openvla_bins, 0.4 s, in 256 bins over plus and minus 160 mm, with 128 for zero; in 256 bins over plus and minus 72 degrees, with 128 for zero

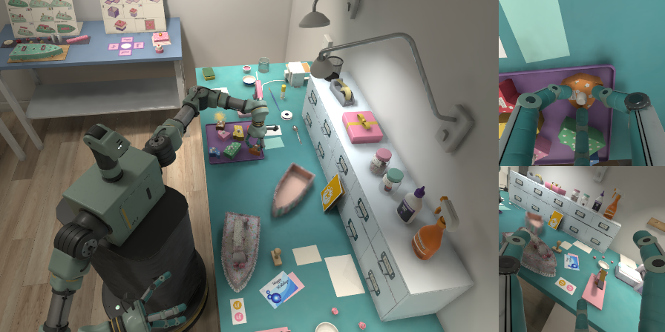R -214 396 1007, 87 -30 39, 46 75 -47, 142, tips 0 -82 147, 71 41 147, -71 41 147. L 34 -104 1739, -4 65 76, 56 64 -52, 32, tips 0 24 147, 21 -12 147, -21 -12 147. Base. Camera 1304, 3 -65 -76

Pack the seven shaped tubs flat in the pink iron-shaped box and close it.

128 128 128 128 128 128 255 128 128 128 128 128 128 128 128 128 128 128 128 128 128 128 36 128 124 127 124 130 127 132 130 127 128 128 128
